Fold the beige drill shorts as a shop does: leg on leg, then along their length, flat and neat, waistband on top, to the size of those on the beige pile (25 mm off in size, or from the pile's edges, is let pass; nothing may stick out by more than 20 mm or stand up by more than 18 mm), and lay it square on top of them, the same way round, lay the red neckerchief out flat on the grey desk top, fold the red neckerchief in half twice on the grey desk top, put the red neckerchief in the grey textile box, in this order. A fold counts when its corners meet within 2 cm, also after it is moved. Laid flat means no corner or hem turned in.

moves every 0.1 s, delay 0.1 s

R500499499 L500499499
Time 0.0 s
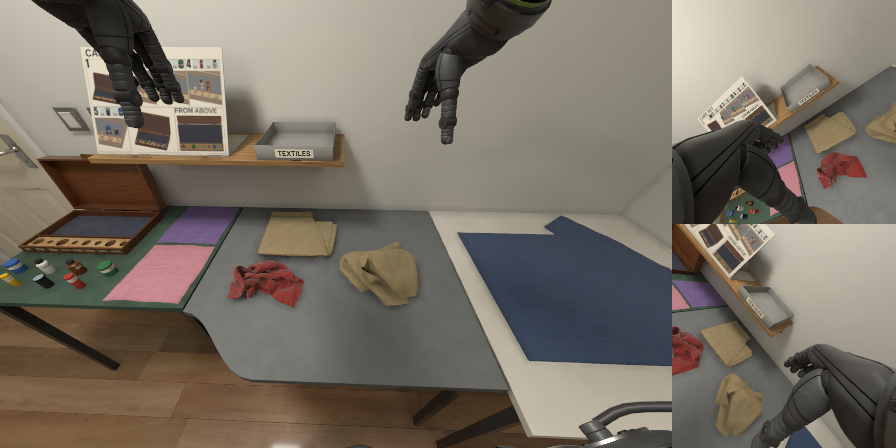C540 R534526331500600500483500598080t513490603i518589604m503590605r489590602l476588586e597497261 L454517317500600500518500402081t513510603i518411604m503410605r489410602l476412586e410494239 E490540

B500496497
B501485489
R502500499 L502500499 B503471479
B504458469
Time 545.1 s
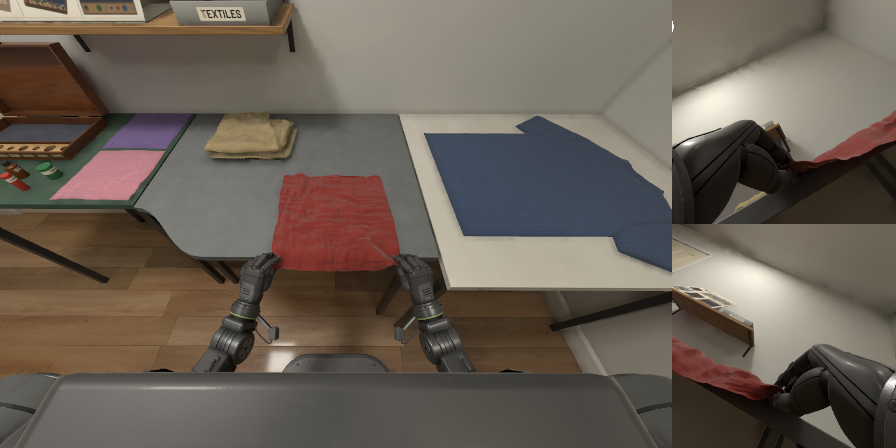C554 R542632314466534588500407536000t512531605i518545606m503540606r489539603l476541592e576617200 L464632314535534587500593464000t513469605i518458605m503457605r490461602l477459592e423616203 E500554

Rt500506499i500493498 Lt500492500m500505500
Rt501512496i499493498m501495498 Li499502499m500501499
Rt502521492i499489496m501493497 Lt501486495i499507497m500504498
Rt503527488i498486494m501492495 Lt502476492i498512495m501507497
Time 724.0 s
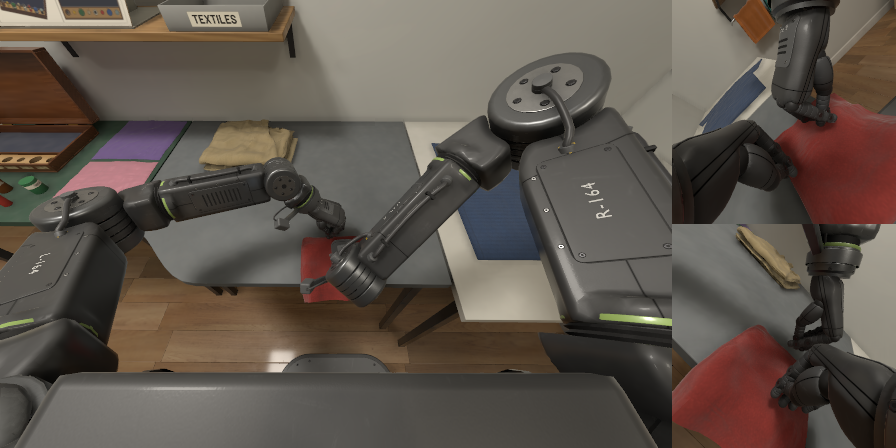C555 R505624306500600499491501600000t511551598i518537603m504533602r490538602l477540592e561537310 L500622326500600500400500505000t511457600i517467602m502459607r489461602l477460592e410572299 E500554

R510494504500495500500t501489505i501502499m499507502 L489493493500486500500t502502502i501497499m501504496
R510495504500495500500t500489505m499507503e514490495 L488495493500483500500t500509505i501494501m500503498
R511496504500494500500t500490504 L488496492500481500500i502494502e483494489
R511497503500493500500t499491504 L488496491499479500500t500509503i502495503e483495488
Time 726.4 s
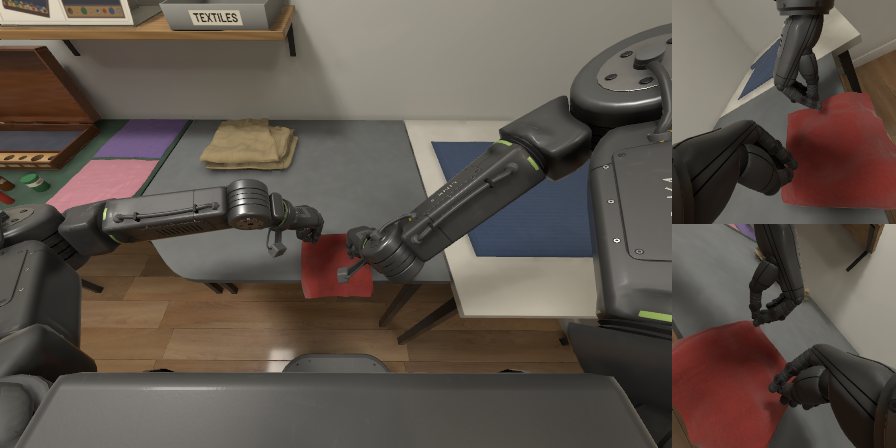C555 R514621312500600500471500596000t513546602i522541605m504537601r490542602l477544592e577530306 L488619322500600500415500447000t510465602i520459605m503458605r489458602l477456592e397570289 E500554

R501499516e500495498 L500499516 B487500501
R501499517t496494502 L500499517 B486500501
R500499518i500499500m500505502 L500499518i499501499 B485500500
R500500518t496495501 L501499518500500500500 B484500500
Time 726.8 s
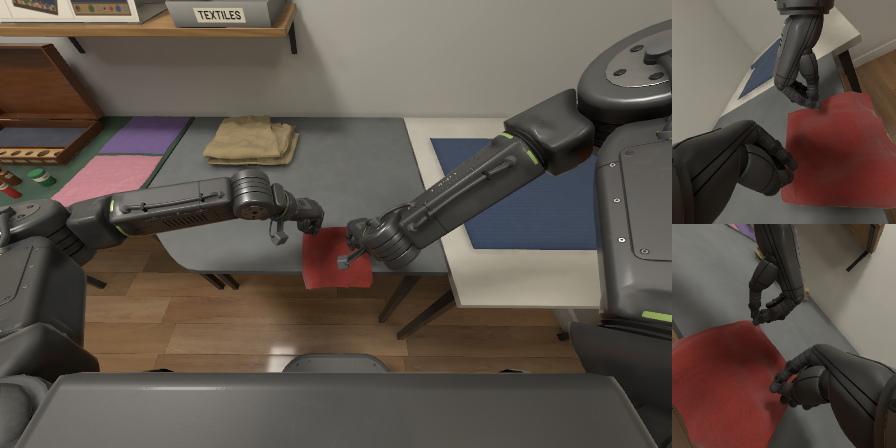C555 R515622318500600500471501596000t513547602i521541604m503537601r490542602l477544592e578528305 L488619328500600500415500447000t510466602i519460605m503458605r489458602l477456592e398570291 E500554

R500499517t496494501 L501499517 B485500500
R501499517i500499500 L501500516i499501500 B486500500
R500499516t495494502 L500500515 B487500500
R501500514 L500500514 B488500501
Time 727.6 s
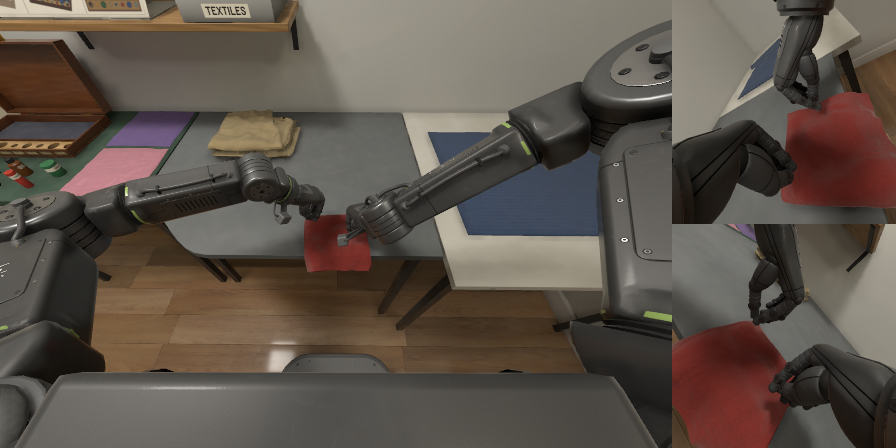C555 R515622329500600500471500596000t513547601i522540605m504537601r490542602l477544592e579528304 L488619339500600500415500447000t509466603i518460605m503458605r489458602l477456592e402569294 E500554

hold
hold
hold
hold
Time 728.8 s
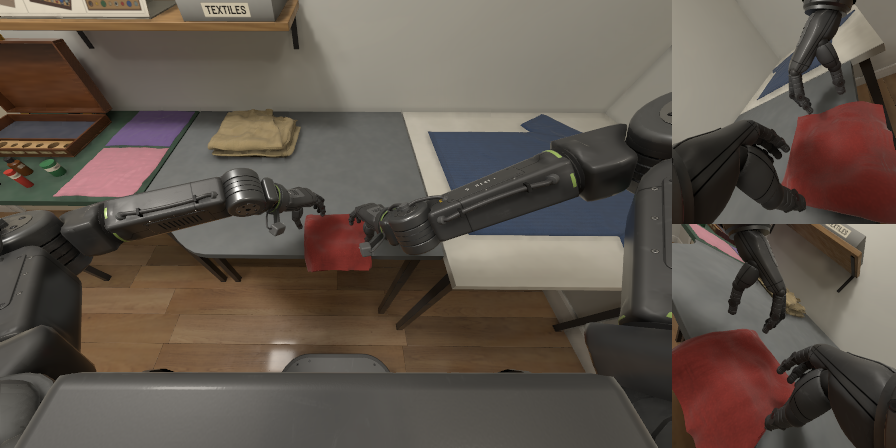C555 R519618326487598512460484590060t508504605i522576606m502576605r489573604l475576592e600540297 L487617335516598508426518435062t509499605i519426606m503424606r490427603l476426592e394573285 E500554

R512494491511493510500t502496499i497502499e541536469 L496497485507490487500
R511495490512494510500t502499500m501501500e538536468 L496497485508490487500l501498500
R510496490513495511500i498501500 L496498484509490487500t501500500
R508498489513497511500t502500500e527534468 L496499484509491487500t501500500
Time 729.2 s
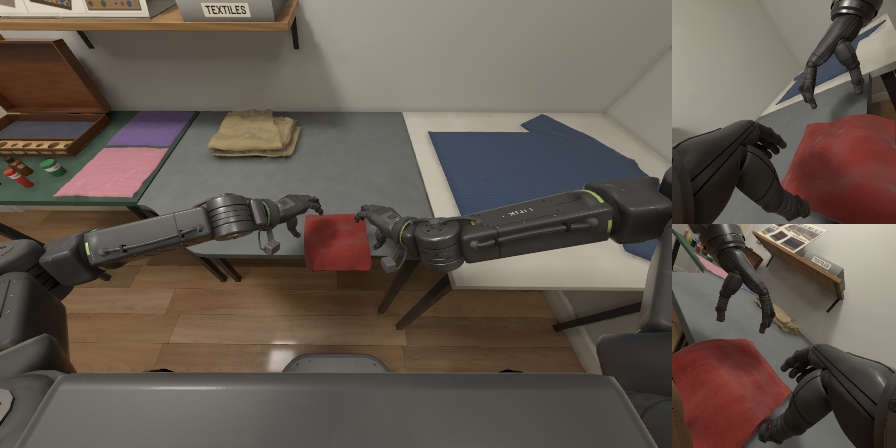C555 R522616324475594523456468584066t510500605i519578605m503579605r489579602l477577591e610550288 L486616331529594518437533429066t511500604i518421606m503421605r490421602l477421590e390577278 E500554

R507499488513498511500 L496500483510491486500l499499500
R505500487514499511500 L497501483511492486500t501500500
R504501487515500511500 L497501482512492486500t501500500
R502502487515501512500t501500500i499500500 L497502481514493485500
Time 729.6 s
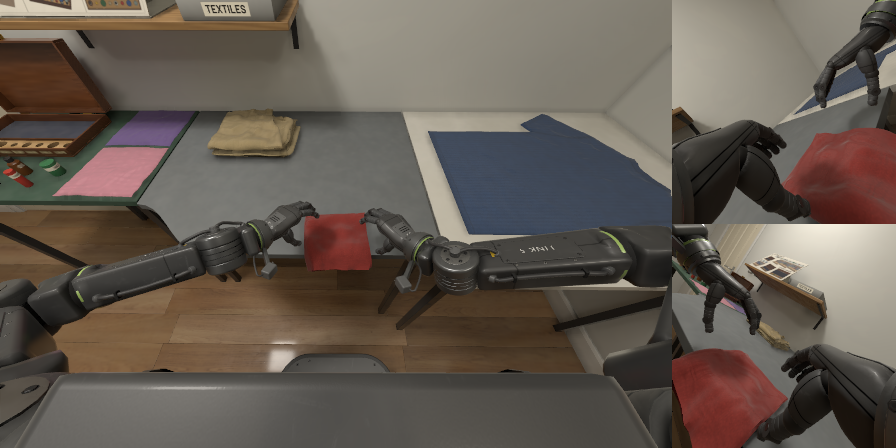C555 R524615320463585537460449576066t512500605i519579605m504579605r489579602l477577591e619560278 L485615325541585533452551428066t512500604i518421606m503421605r490421602l477420590e387584266 E500554

R501503488516502513500 L497502481515494485500
R500503487516503513500 L498503480516494486500
R500504486516504513500 L499504480517493487500
R499504486516504512500 L500504479517492488500
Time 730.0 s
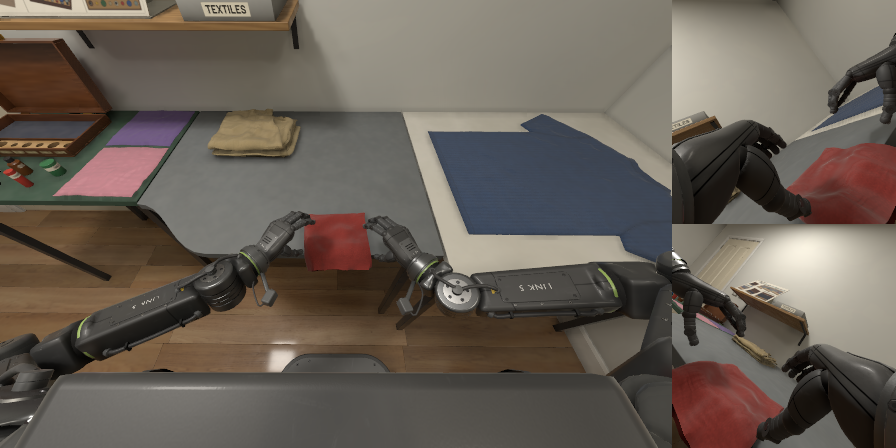C555 R524616317453570553471430566066t512500605i518579605m504579605r489579602l477577591e621570271 L484615320552569550468570436066t512500604i518421606m503421605r490421602l476420590e387595250 E500554

R499503484516505511500 L501505478516491490500e544542422
R498504482515506509500 L502506476514489493500
R497505478515509507500e487534494 L503509474513487495500
R495507472514512505500e484544487 L505511470512484497500e539512447
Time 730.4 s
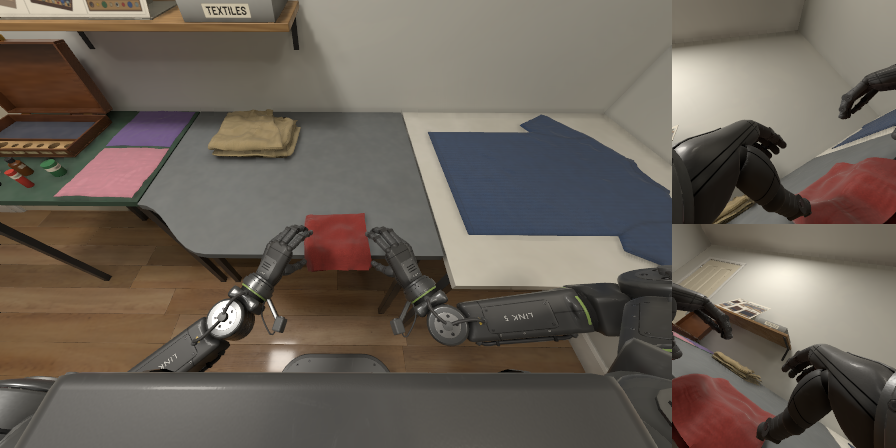C554 R524617312449552568484416552066t512500605i518579605m504579605r489579602l477577591e618580270 L485616312553552567484584448066t512500604i518421606m503421605r490421602l476420590e400610224 E500554

R493508467513515504500e480552477 L508510467513484497500e524504467
R491510467512516504500e479555464 L509510467512485497500
R490513470510515503500e478553454 L509511470511487497500
R490517479506510501500e481541457 L508515479508491498500
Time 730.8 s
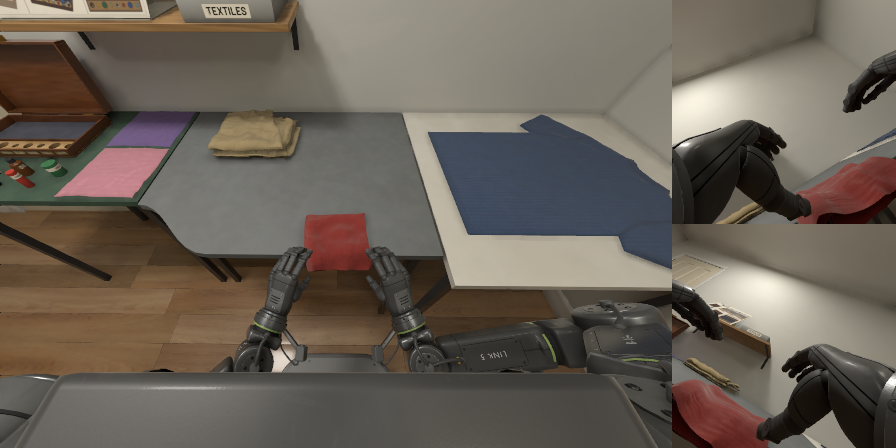C554 R522620302460538584497408540066t512500605i518579605m504579605r489579602l477577591e612597263 L487620302540539583496591459066t512500604i518421606m503421605r490421602l476420590e411613209 E500554

R490521487503506500500e483529467 L508519487
R490528494e484522475 L509528495502498500500
R490534498e483520479 L510533499
R493526499e488514485 L508526500
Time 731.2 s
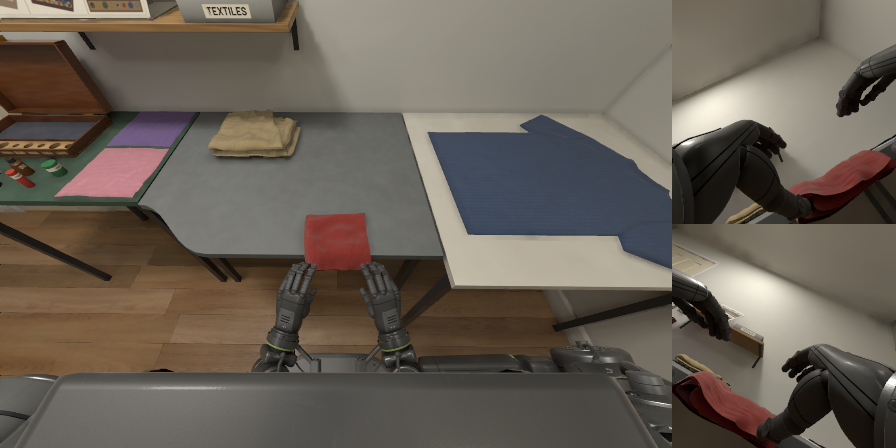C554 R518627298467534588500407536066t512500605i518579605m504579605r489579602l477577591e605609250 L490628298535534587500593464066t512500604i518421606m503421605r490421602l476420590e415615208 E500554

R497514500
hold
hold
L500500500
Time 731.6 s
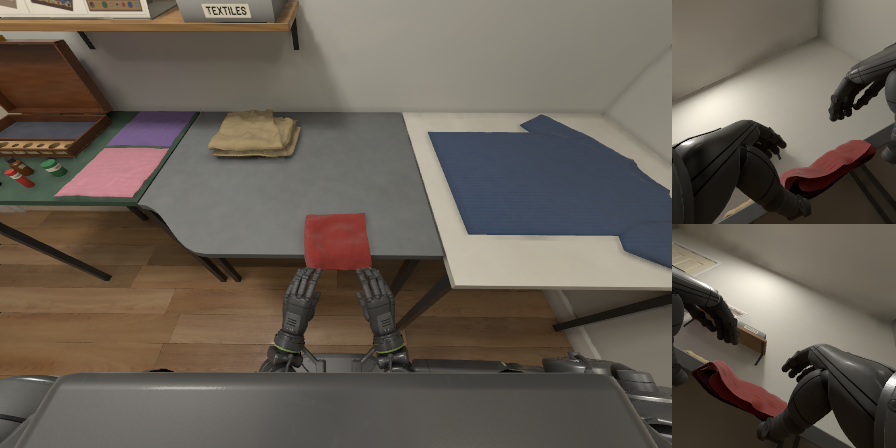C554 R517633298467534588500407536066t512500605i518579605m504579605r489579602l477577591e602612246 L491632298535534587500593464066t512500604i518421606m503421605r490421602l476420590e417617210 E500554

Rt500497500i500503501m500503501r500503500l499505498 L500501501t500503500i500497500m500497500r500497500l500498499
R499503504t500495500i500505501m500505501r500505500l500506498 L500505505t500505500i500495500m500495500r500495500l500496498
R499506509i500503500m500504500l500506497e496502498 L501508509
R499507513e496503497 L501509513499500500500
R500506514e496503497 L501507515
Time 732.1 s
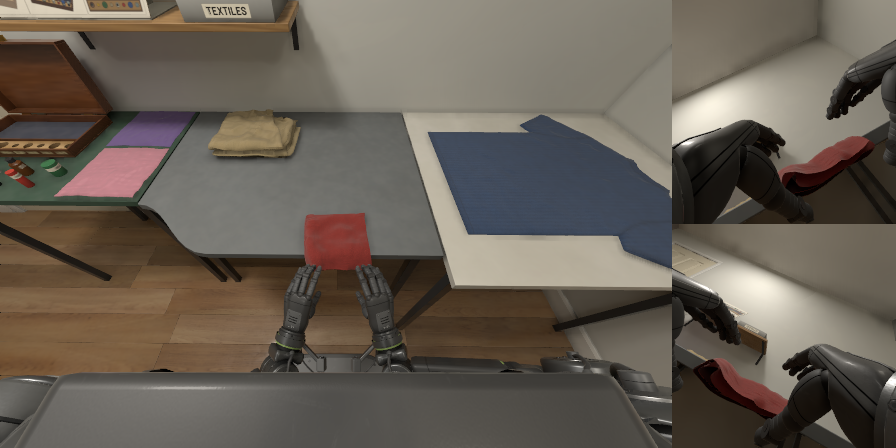C554 R517634300466534588500407536075t512495605i518583606m504583605r489583602l477583588e602613247 L492634300535534587500593464076t512505604i518416605m503417605r490416602l477419589e418618212 E500554

R500504515l500500501e497503499 L500504516
R500502516l500499501e497502499 L500502516
R500501517l500499500e497503497 L500501517
R500500517e497503496 L500500516
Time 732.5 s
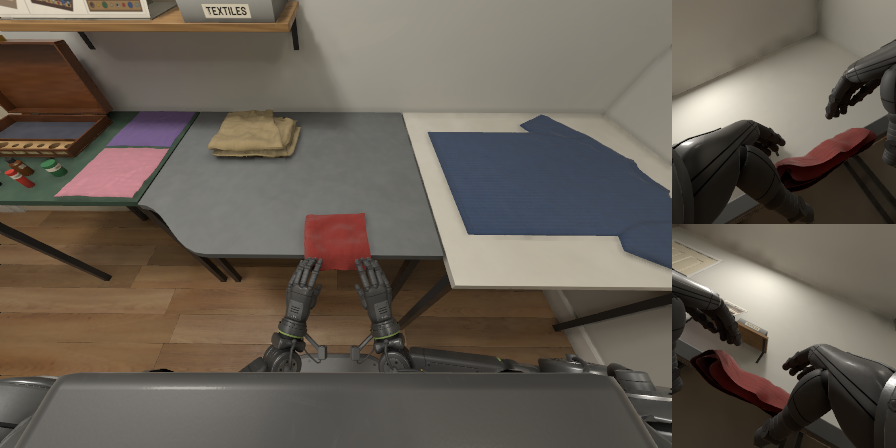C554 R517636305467534588500407536076t512495605i518583605m504584605r489584602l477583588e600614246 L492636306535534587500593463076t512505604i518416605m503416605r490416602l477418589e419620215 E500554

R500500512e497503496 L500500511
hold
L500500501
hold
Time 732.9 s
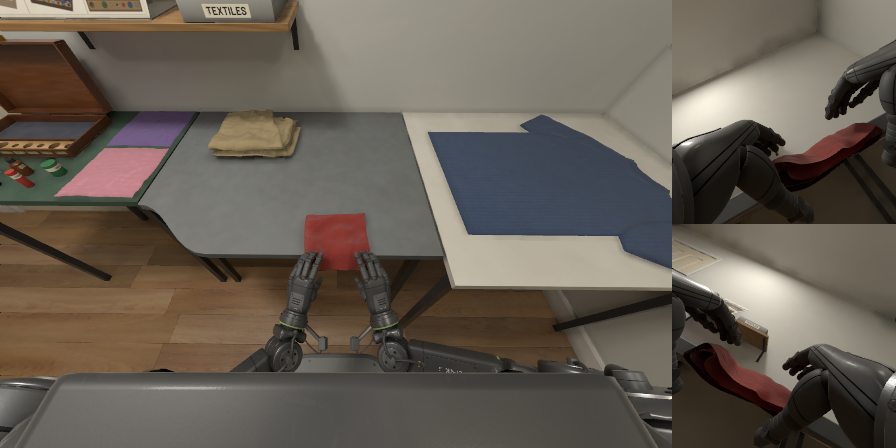C554 R517636309466534588500407536076t512495605i518583605m504584605r489584602l477581589e599615244 L492636309535535587500593463076t512505604i518416605m503416605r490416602l477418589e421621218 E500554

hold
R501499503 L499499504
R501499507 L499499508
R501500511 L500499510
R500500511 L500499511
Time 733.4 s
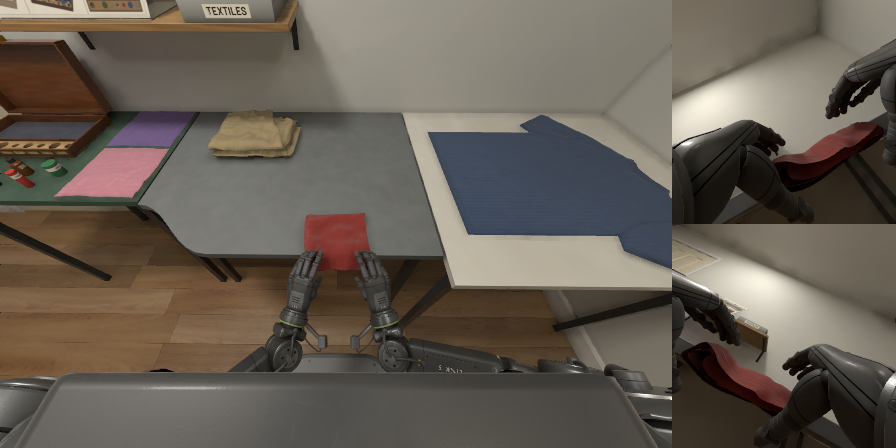C554 R517636310467534588500407536076t512495605i518583605m504584605r489584602l477581589e599615245 L492636311535535587500593463076t512505604i518416605m503416605r490416602l477418589e421622219 E500554

R500500511 L500499511501500500500
R500499511 L500499511
R500499511 L500498511
R500499510 L500498510
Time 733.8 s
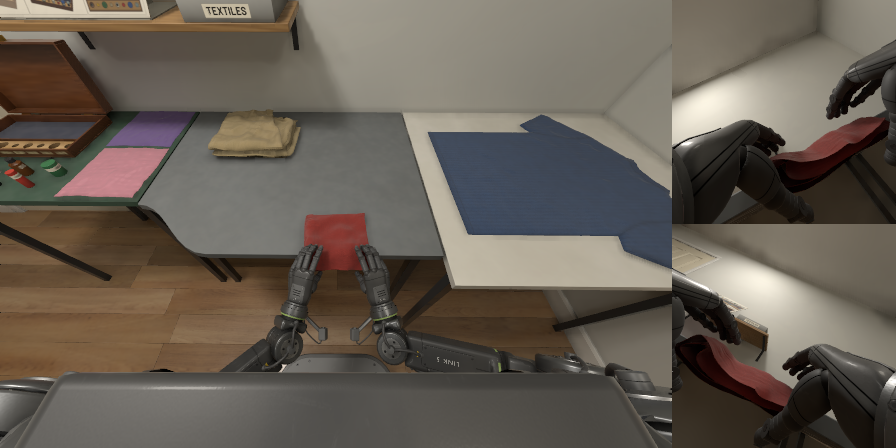C554 R517636315466534588500407536076t512495605i518583605m504584605r489584602l477581589e599615247 L492636315535534587500593464076t512505604i518416605m503416605r490416602l477418589e422623222 E500554

R500500507 L500499507
hold
hold
R500499499
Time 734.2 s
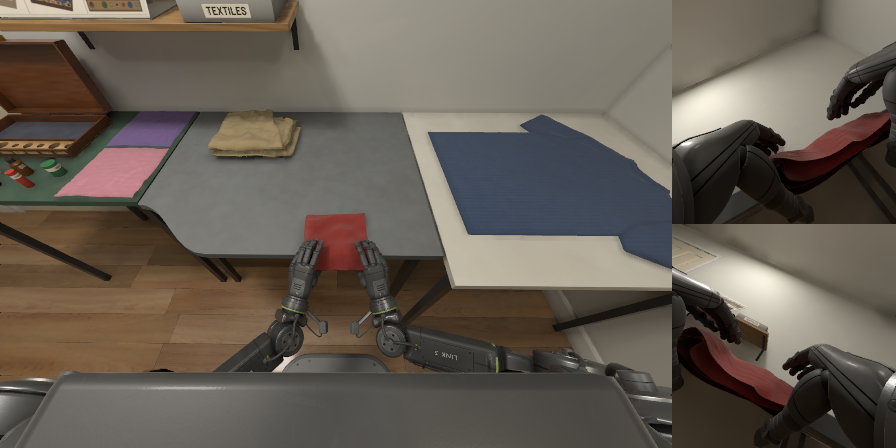C554 R517636317467534588500407536076t512495605i518583605m504584605r489584602l477581589e598615248 L492636318535534587500593464076t512505604i518416605m503416605r490416602l477418589e422623223 E500554

hold
Rt500502500i500498500m500497500r500496500l499497502 Lt500496500i500502500m500503500r500503500l500503501
R500498499t500508500i500492500m500491500r500491500l499491502 L499499498t500491500i500508500m500508500r500509500l500508503
R499497498t500511500i500489500m500488500r500487500l500488502 L499498498t500488500i500511500m500512500r500512500l500512502
R499497497t500510500i500489500m500488500r500487500l500489501 L499497497t500488500i500510500m500512500r500512500l500512501
R499497497t500510500i500489500m500488500r500487500l500495500 L500496497t500488500i500511500m500512500r500512500l500509499
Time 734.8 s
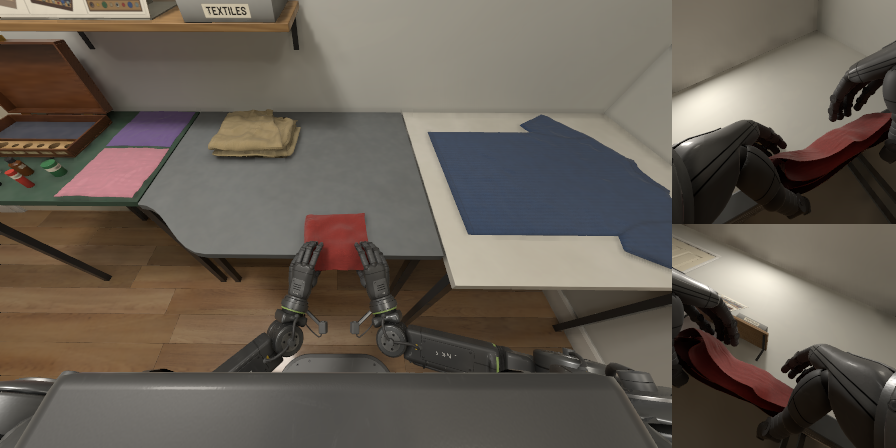C554 R517635317467534588500407536057t512504605i518574606m504574605r489572602l477570592e599615248 L492635318535534587500593464056t512495604i518426606m503426605r490427602l477430593e422623223 E500554

R500496497t500510500i500489500m500489500r500495500l500496500 L500496497t500489500i500511500m500511500r500510500l499502499
R500496497t500510500i500495500m500495500r500495500l500497500 L500495497t500496500i500506500m500505500r500505500l499502500
R500495497t500503500i500496500m500496500l500497500 L500495497t500497500i500505500m500504500r500503500
R500495497t500503500 L500495497t501496499i500504499r500505500l500505500
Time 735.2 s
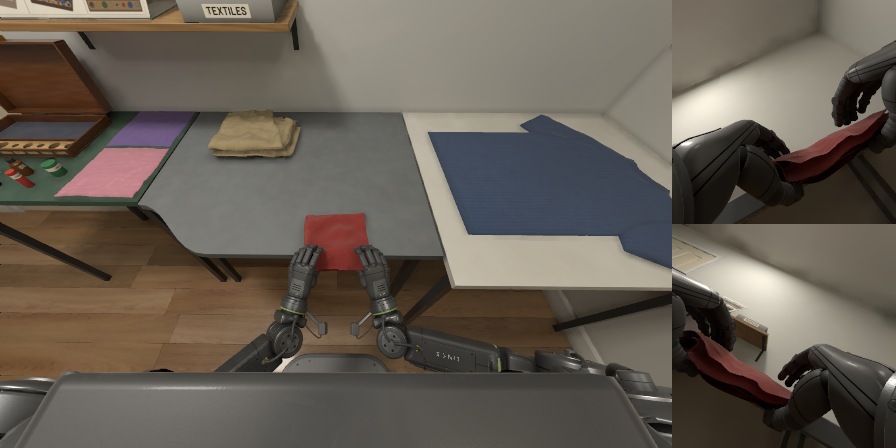C554 R517634316467534588500407536036t512514605i518563606m504562605r489564602l477564592e599615248 L492634317535534587500593464035t512484605i518437606m503437605r490437602l477435592e422623222 E500554

R500495497t500503499i500496499r500494500l500495500 L500496497t502482496i500511498m500506499r500507500l500506500
R500496497t501510498i500494499m500497500r500493500l500494500 L500496497t503472491i500516496m500509498r500506500l500505500
R500496497t500501500i500500499m499500500r500501500l500501500 L500496497t501482494i500511497m500507498r500505500l500505500
R500496497i500502500m500501500 L500496497t500496499i500504499m500504499r500506500l500506500
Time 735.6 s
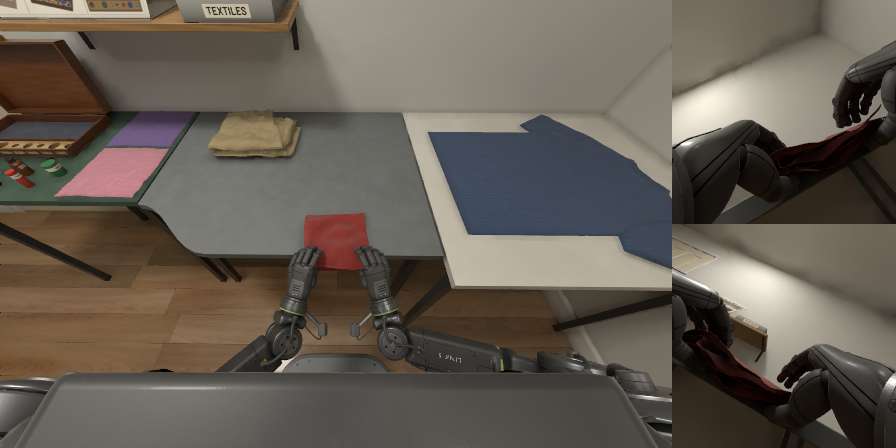C554 R517632316467534588500407536025t513521604i518558605m504559605r489557602l477558592e600614247 L492633316535534587500593464003t515464599i518451603m503445604r490444602l477442592e421623221 E500554

R499496498 L500496498t499505503i500500501m500501501r500505500l500505500
R499496498i500501501 L500497498t499507503i500499501r500504500l500504500
Lt499507503i500499501r500503500l500503500
Li500499501m500501500r500503500l500503500
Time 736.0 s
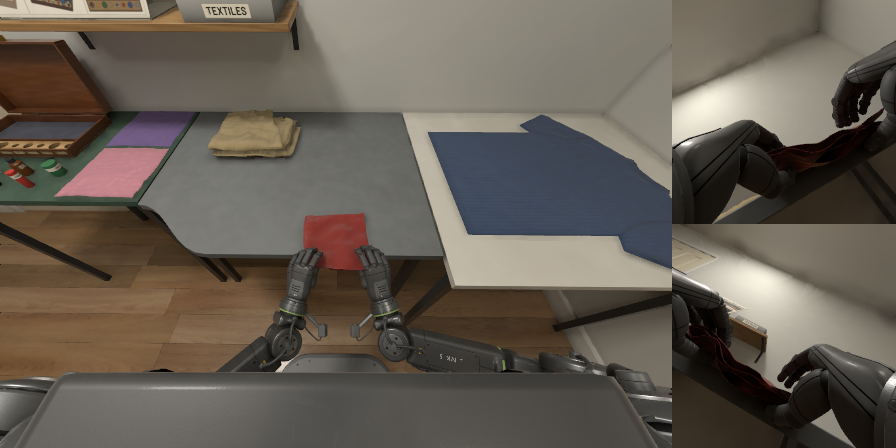C554 R517631315467534588500407536030t512518605i518561605m504561605r489561602l477562592e600614247 L492632315535534587500593464006t514467601i518450604m503447604r490449602l477448592e421622221 E500554

L500499499t499504501i500499501
hold
Lt500502501r500501500
Lt500502501m500500501
Rt500504500i500496500m500497500r500497500l500498500 Lt500500501
Rt500506500i500494500m500495500r500495500l500495500 Lt501492498i500504499m500502500r500501500l500501500
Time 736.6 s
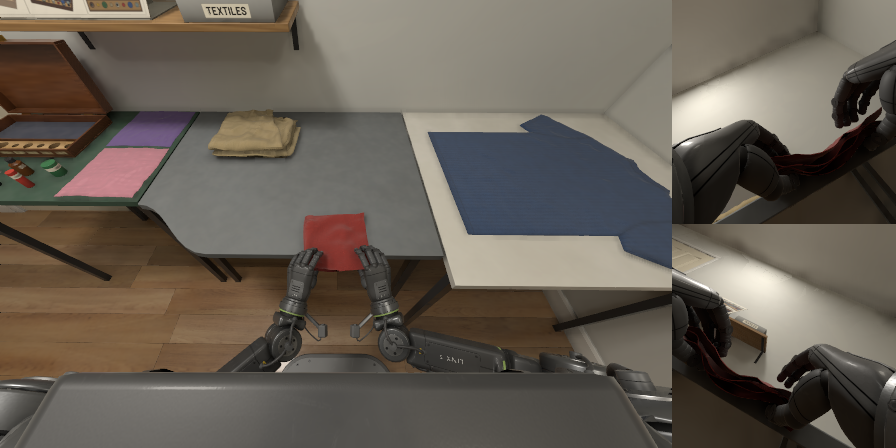C554 R517631315467534588500407536029t512519605i518560606m504560605r489561602l477562592e600614247 L492631315535534587500593464013t513474604i518449605m503448605r490453602l477451592e421622220 E500554

Rt500506500i500494500m500495500r500495500 Lt501484495i499508498m500505498
Rt500505500i500494500m500495500r500495500l500495500 Lt502482493i499510497m500506498r500502500l500502500
Rt500505500i500494500m500495500r500495500l500495500 Li500508497m500505498
Rt500505500i500494500m500495500r500495500l500494500 Lt501488495r500502500l500502500
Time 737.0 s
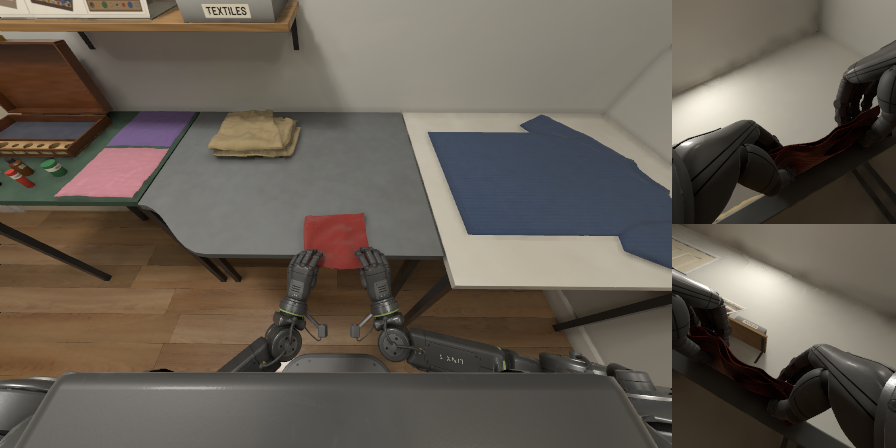C554 R517631315467534588500407536016t512525605i518553606m504554605r489555602l476556592e600614247 L492631315535534587500593464000t513465602i517452604m503453604r490454603l477452592e421622220 E500554

Rt500505500i500493500m500495500r500495500l500494500 Li500509497
Rt500505500i500493500m500495500r500495500l500494500 Lm501503499r500502499
Rt500505500i500493499m500495500r500495500l501494500 Lt501487495i499510497m501504499l500501500
Rt500506500i500492498m500495500r500495500l501494500 Lr500503499l500501500
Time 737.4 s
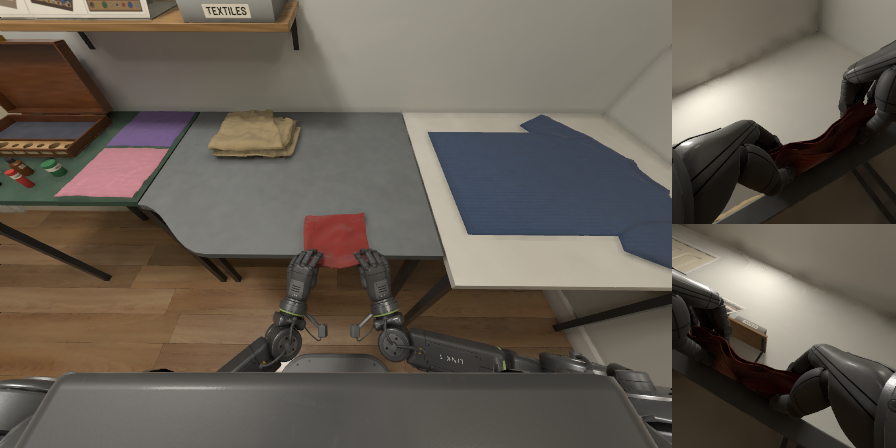C554 R517631315467534588500407536003t512530605i518545606m504548605r489548602l476549592e600614247 L492631315535534587500593464000t514465602i518453605m504453604r489455602l477454592e421622220 E500554

Rt500506500m500495500r500495500l500494500 Lm500504499l500502500
Rt500508499m500494499r500495500l500494500 Lt501486494i499511496m500504499r500503500
Rt500504498i499497499m500493499r500494500 Lt501485494
Rt501507498m500497499r501494500 Ll500501500
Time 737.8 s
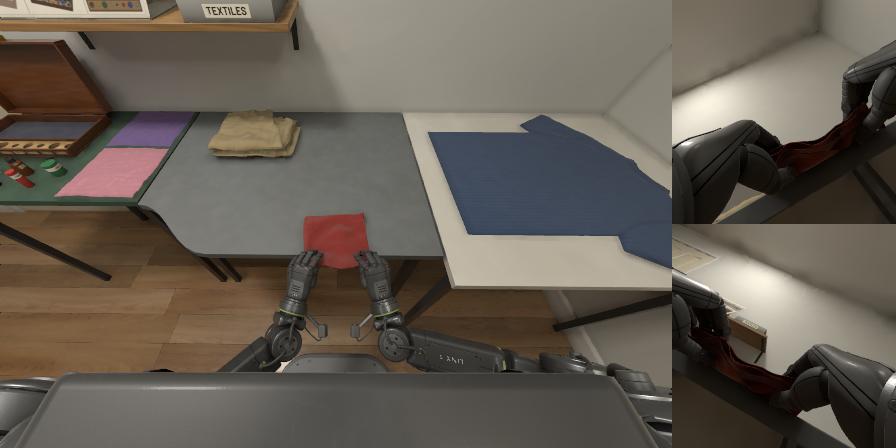C554 R517631315467534588500407536001t512530606i518543606m503544606r489543603l476541592e600614247 L492631315535534587500593464000t514466603i517453605m504454604r489456603l477456592e421622220 E500554

Rt501516495i499492497m500497497 Lm500505498l500501500
Rt502525491i499488495m500495496 Lt501484493i499512495r500503499l500501500
Rt503529488i498486494m501493496 Ll500501500
Rr501495497
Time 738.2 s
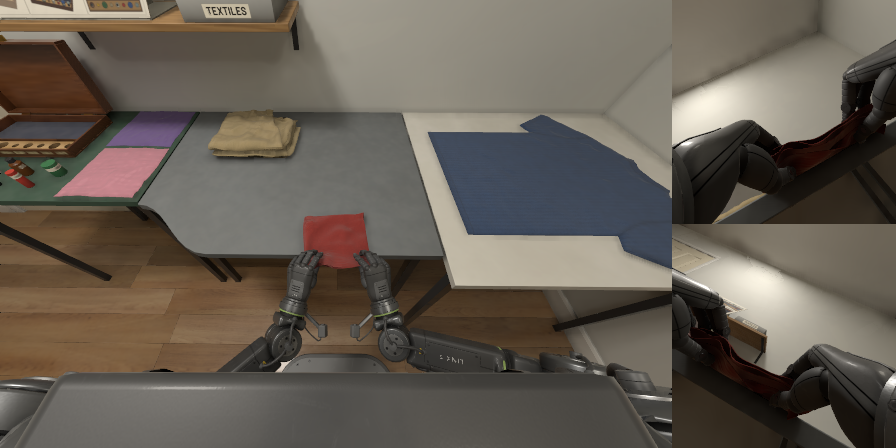C554 R517631315467534588500407536000t513531606i521542606m503544606r489541604l477540592e600614247 L492631315535534587500593464000t513465603i516452605m504455605r489457603l477457592e421622221 E500554

hold
Rm500492496
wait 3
Le493499507
L499499500e489498513
R500494500499501501500 L499493500499501500500e489497509
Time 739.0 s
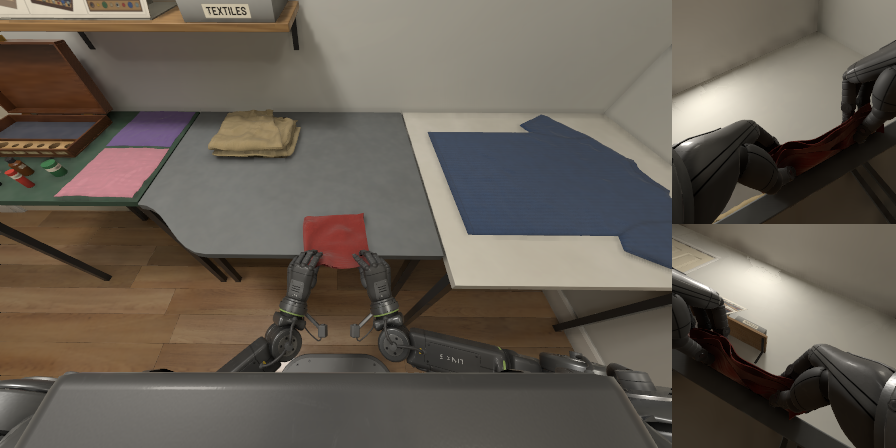C554 R517631315467534588500407536000t513531606i521542606m504544606r489540603l477540592e600614247 L492631315535534587500593464000t513465603i516452605m504455605r489458603l477457592e421622221 E500554

R500486501497501501500 L499485501497501500500e495498499
R500479502495500501500 L500478502495500500500e502499491
R500475503495500500500 L500474504494500500500e509501486
R501473505494500500500 L500473505494500500500e515502483
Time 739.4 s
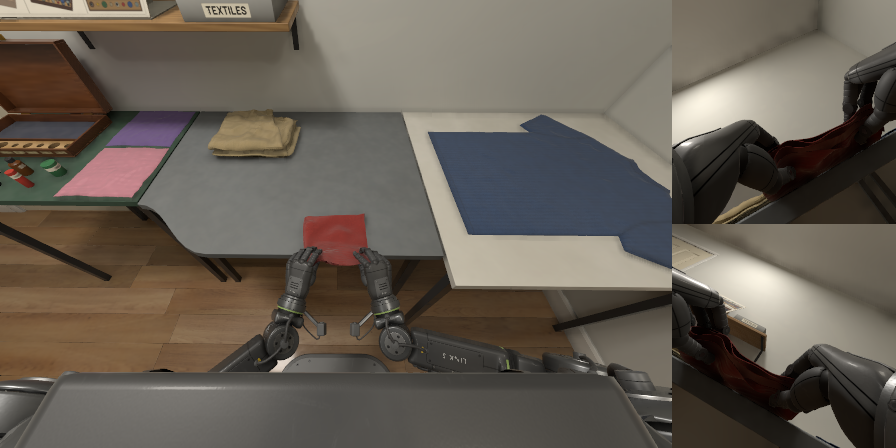C554 R517627315467537587501408539000t513531606i521542606m504545606r490538602l477540592e601613247 L492627316536537586499592461000t513465603i516452605m504455605r489458602l477457592e419621222 E500554

R501472507493500500500 L500472507493500500500e523504481
R500471510493500500500 L500471509492500500500e530506483
R500470512492500500500 L499469512492500500500e523506496
R500469515492500500500 L499468515493500500500e504506519
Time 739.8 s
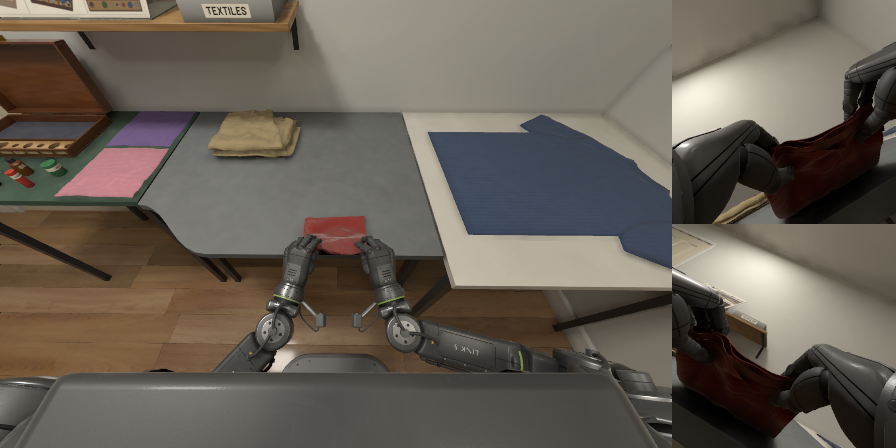C554 R517618318467544583501412547000t513531606i521542606m504544606r490537602l477540592e604611248 L492618318535545582499588452000t513465603i516452605m504455605r489458602l477457592e426623216 E500554

R500469517491500500500 L500468517492500500500
R499470519492500500500 L501471519492500500500
R499471520493500500500 L501473519492500500500
R500473521493500500500e498491526 L501475521492500500500
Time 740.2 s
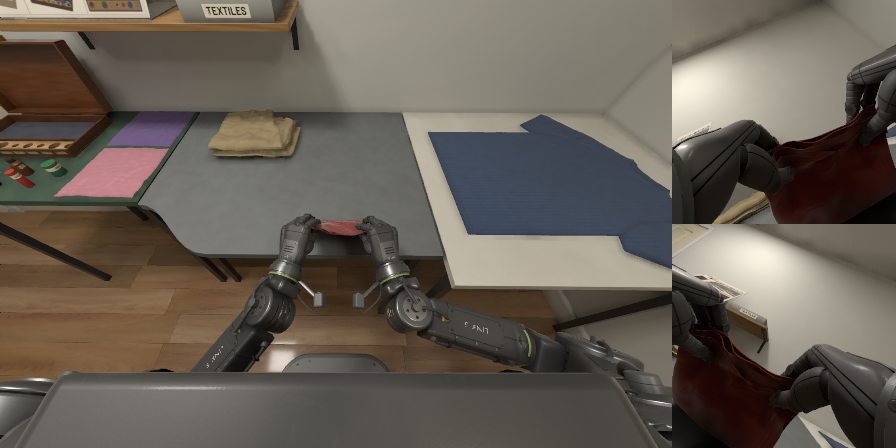C554 R518608324467553578501417556000t513531606i521542606m504544606r490537602l477540592e604609254 L492607324535552578500583445000t513465603i516453605m504455605r489458602l477457592e424625226 E500554

R500475523493500500500e498489528 L500476523493501501500
R500476526494500500500e497488529 L500476526494501501500
R500477527495500500500e496489528 L500477527495500500500
R500477527496500500500e496489526 L500477527496500500500
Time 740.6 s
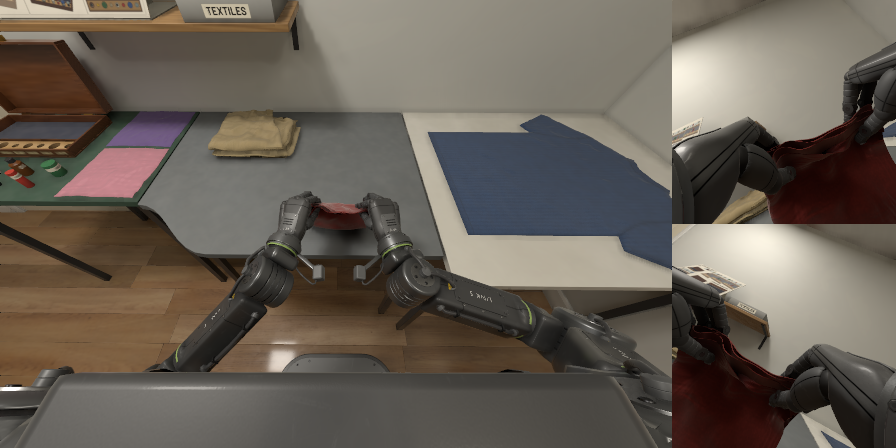C555 R517599332467559574501422563000t513531606i521542606m504544606r490537602l477540592e603606263 L492599332535559573499578437000t513465603i516453605m504455605r489458602l477457592e422624244 E500554

R500477526e496488525 L500477525497500500500
R500476524 L500477524
R500477523 L500477523
R500478522 L500478522
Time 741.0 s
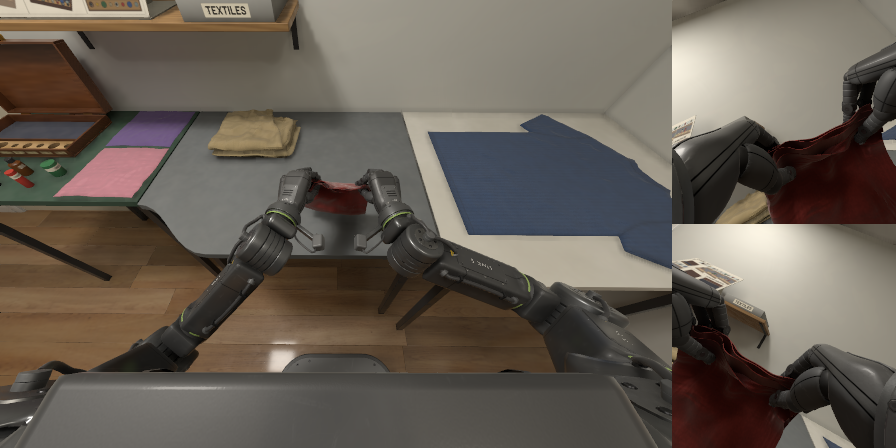C555 R517591341467562571501425566000t513531606i521542606m504544606r490537602l477540592e602602272 L492591342535562570499575434000t513465603i516453605m504455605r489458602l477457592e423621259 E500554

R500479521 L499478521
R500480519 L499479520
R500480518 L500480518
R500481517 L500482517
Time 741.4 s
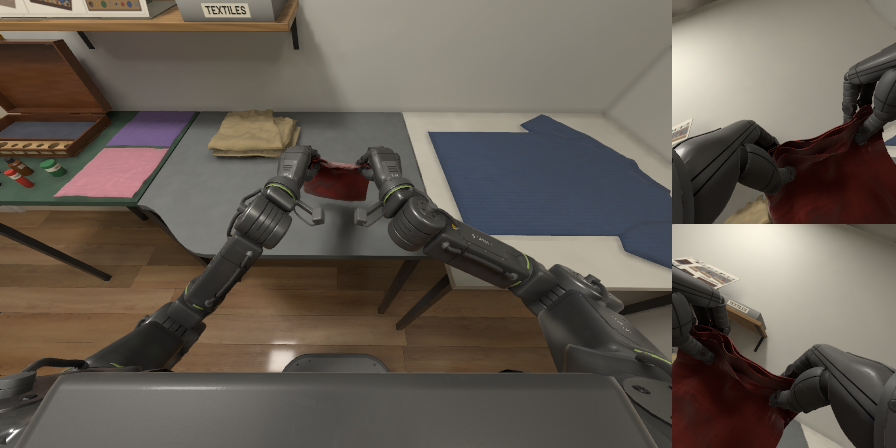C555 R518584349467562571501425566000t513531606i521542606m504544606r490537602l477540592e600598278 L492584350535562570499575434000t513465603i516453605m504455605r489458602l477457592e425617269 E500554

R500482516 L500483515
R500487511 L499487511
hold
hold
